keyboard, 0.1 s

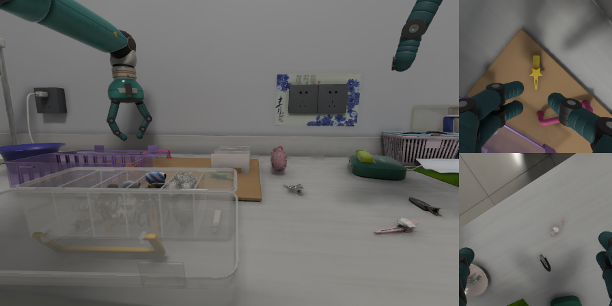R 226 -58 179, 0 100 0, -82 0 57, 126, tips 0 -75 146, 12 74 147, -12 74 147. L -276 55 619, 4 100 0, 84 -3 55, 25, tips 0 22 145, 12 -20 147, -12 -20 146. Base. Head 34 10. Camera 885, 0 17 98, 100 0 0

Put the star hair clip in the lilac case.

L> a1 f1 w2
